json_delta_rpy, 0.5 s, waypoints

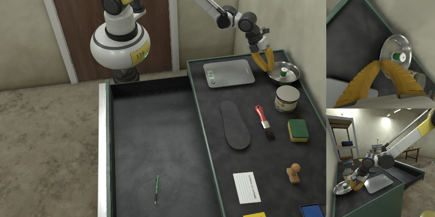R 820 180 877, 54 3 -84, 84 4 54, 2. Camera 1315 -1129 2082, -46 50 -74, 78 62 -6

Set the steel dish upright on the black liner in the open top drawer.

{"arm": {"position": {"x": -0.7, "y": 0.3, "z": 52.8}, "rotation": {"roll": 0.0, "pitch": -4.6, "yaw": -0.1}, "grip": 0.00}}
